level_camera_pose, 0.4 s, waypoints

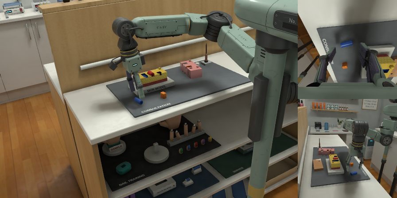R -80 462 989, 10 99 4, -34 0 94, 66. Base. Camera 525, -4 45 89, 100 8 0
R480616497510599504466500594066 B500500500

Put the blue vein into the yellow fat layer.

R481618497500600500442500582066
